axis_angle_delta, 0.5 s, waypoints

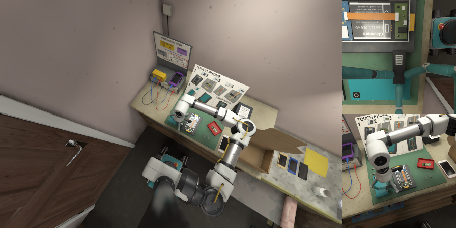R 409 96 828, 0 1 -100, -84 55 0, 22, tips 0 -16 167, 15 9 167, -15 8 167. Camera 135 23 1755, 32 16 -93, 45 -89 0

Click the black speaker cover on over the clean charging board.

position: -0.8 -8.4 0.1; rotation: -0.88 0.41 0.21 0.6; gripper: 0.7; thumb: 0.0 0.3 -0.1; index: -0.5 -0.3 -0.2; middle: 0.3 -0.2 -0.1
